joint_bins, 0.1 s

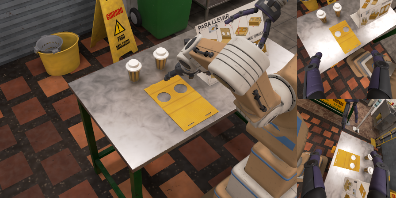R joints 158 19 -132 127 6 13 -161, 292 36 436, 12 76 -63, 93 13 34, 126, tips 0 -74 146, 0 74 147. L joints 11 147 -6 144 -9 20 -134, 314 270 354, 41 -38 -83, -54 -83 11, 126, tips 0 75 146, 0 -74 147. Torso joints 563. Base. Camera -279 877 1126, 55 -41 -73, -60 -80 -1

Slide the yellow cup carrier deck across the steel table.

128 128 128 128 128 128 128 255 128 128 128 128 128 128 128 128 128 128 128 128 128 255 128 128 128 128 128 128 128 131 142 139
